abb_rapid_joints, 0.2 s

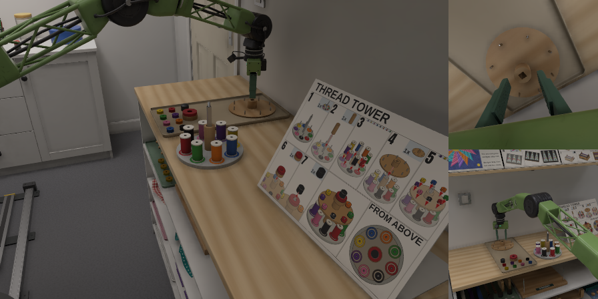R joints -9 64 46 0 70 34, 1136 170 881, 0 0 -100, 43 90 0, 52. Torso joints 597. Base. Camera 535 -995 1369, 34 81 -48, 92 -39 0
MoveAbsJ [-9.0,64.2,45.7,-0.1,70.2,34.4], vmax, fine, tool0;
g_MoveTo 52.2;
Set_torso [597.0];
Set_base [0.0,0.0,0.0];

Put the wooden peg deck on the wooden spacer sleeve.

MoveAbsJ [-8.9,64.6,46.3,-0.1,69.4,34.3], vmax, fine, tool0;
Set_base [0.0,0.1,0.0];
